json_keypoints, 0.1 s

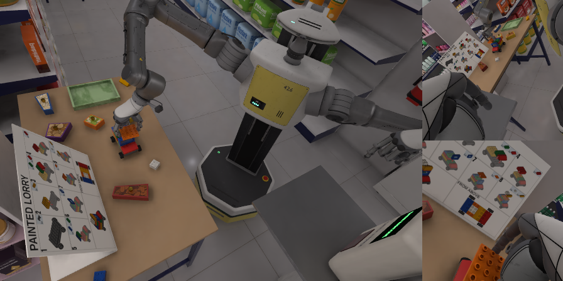R 515 -424 135, -1 -1 -100, 84 -55 0, 39, tips 12 13 134, 17 87 136, 7 49 68, -11 47 60. L 270 397 379, 0 0 -100, -42 91 0, 55, tips 11 -2 134, 16 -100 136, 7 -47 80, -11 -44 71. Base. Camera 923 54 867, -60 -20 -77, -49 86 16
{"right": {"points": [516.6, -423.6, 255.0, 491.0, -408.2, 135.2, 539.9, -440.3, 134.9], "thumb": [12.5, 13.4, 134.1], "index": [16.6, 87.5, 135.6], "middle": [6.8, 48.7, 67.5], "ring": [-10.7, 47.0, 60.1]}, "left": {"points": [270.3, 396.6, 498.6, 254.3, 431.1, 378.8, 285.9, 363.1, 378.4], "thumb": [10.6, -2.0, 133.8], "index": [16.2, -99.7, 135.5], "middle": [6.6, -46.7, 80.2], "ring": [-11.1, -43.8, 71.3]}, "base": [0.0, 0.0, 0.000]}

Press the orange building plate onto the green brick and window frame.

{"right": {"points": [513.4, -460.3, 248.2, 494.0, -451.2, 128.2, 531.6, -472.7, 128.2], "thumb": [13.4, 30.8, 132.1], "index": [17.7, 70.8, 133.8], "middle": [6.8, 47.9, 68.1]}, "left": {"points": [270.4, 396.0, 498.7, 254.5, 430.7, 378.9, 286.0, 362.7, 378.5], "thumb": [10.2, -2.7, 133.8], "middle": [6.6, -46.7, 80.3], "ring": [-11.1, -44.1, 70.5]}, "base": [-0.1, 0.1, 0.000]}
